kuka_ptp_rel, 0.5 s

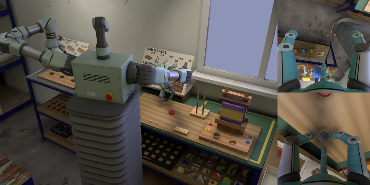R joints 66 28 -84 69 -135 92 99, 569 -204 72, 0 0 -100, -10 99 0, 52, tips 0 -34 147, 29 17 146, -29 17 147. L joints 38 113 -19 126 -102 117 -75, 243 461 440, 0 0 -100, 48 -88 0, 142, tips 0 82 147, 71 -41 147, -71 -41 147. Torso joints 469. Base. Camera -1136 -600 1131, 81 29 -50, 32 -95 -3

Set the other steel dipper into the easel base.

R: PTP_REL {A1 -2.20, A2 -1.14, A3 0.27, A4 -2.73, A5 -0.57, A6 -2.86, A7 0.00}
